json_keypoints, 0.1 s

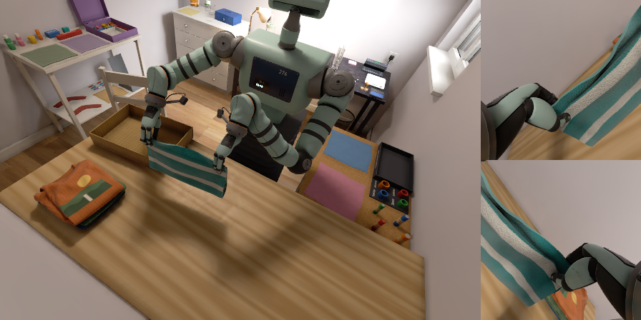R 509 -219 237, 14 2 -99, 97 19 14, 3, tips 15 35 103, 14 52 105, 3 50 105. L 477 23 236, 14 1 -99, -99 -9 -14, 2, tips 14 -36 102, 15 -52 106, 4 -49 105. Base. Camera 876 237 794, -62 -23 -75, -48 87 12
{"right": {"points": [492.2, -221.7, 356.2, 497.4, -221.0, 235.7, 519.9, -216.4, 239.0], "thumb": [15.1, 35.3, 102.6], "index": [13.7, 52.2, 105.3], "middle": [3.3, 50.1, 105.3]}, "left": {"points": [460.1, 22.4, 355.0, 465.7, 22.0, 234.6, 487.7, 24.0, 237.7], "thumb": [14.0, -35.7, 102.3], "index": [15.2, -51.8, 105.6], "middle": [3.6, -49.4, 105.4]}, "base": [0.0, 0.0, 0.000]}

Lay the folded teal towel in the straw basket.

{"right": {"points": [491.5, -224.7, 356.0, 498.4, -223.4, 235.8, 517.8, -219.5, 238.6], "thumb": [15.7, 55.1, 92.9], "index": [16.5, 33.8, 97.9], "middle": [3.8, 41.1, 100.9]}, "left": {"points": [459.5, 19.6, 355.2, 466.3, 19.6, 235.0, 486.1, 21.4, 237.8], "thumb": [16.1, -54.7, 93.0], "index": [16.6, -33.0, 97.8], "middle": [4.2, -41.3, 101.1]}, "base": [-6.0, -28.8, 0.000]}
